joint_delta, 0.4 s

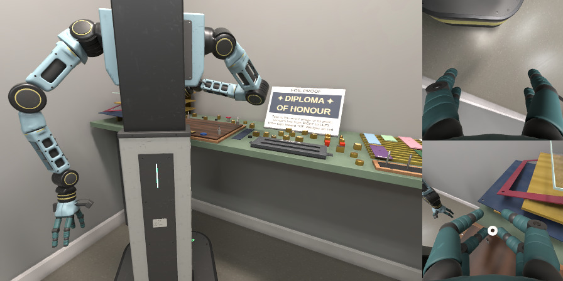R joints 22 46 -53 129 -114 46 -115, 343 27 911, 13 83 -55, 99 -15 0, 28, tips 18 -22 131, 19 22 131, -19 14 132, -19 -14 131. L joints -33 42 -45 68 25 -24 35, -41 358 479, -19 0 -98, -98 0 19, 112, tips 19 66 131, 19 -66 131, -19 -66 131, -19 66 131. Torso joints 700. Base. Camera -804 -84 1074, 95 -13 -29, -13 -99 2

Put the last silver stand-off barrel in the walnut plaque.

R500487479490512502470501t500500500i500500500m500493498r500507497 B500500500
